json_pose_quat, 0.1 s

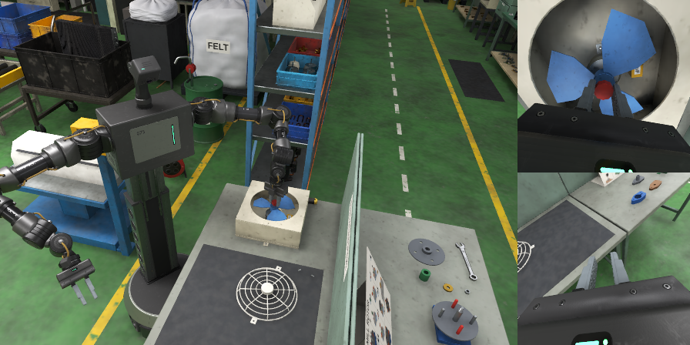R 536 -469 238, 82 7 -57, 9 -100 0, 26. L 412 455 117, 0 0 -100, 95 30 0, 29. Base. Camera 1466 -517 1363, -62 51 -60, 61 79 4
{"right": {"position": [0.536, -0.469, 0.238], "rotation": [0.019, -0.886, -0.038, -0.462], "gripper": 0.026}, "left": {"position": [0.412, 0.455, 0.117], "rotation": [0.001, 0.592, 0.806, 0.001], "gripper": 0.029}, "base": [0.000, 0.000, 0.000]}

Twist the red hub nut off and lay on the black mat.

{"left": {"rotation": [0.000, 0.347, 0.938, 0.001], "gripper": 0.000}}
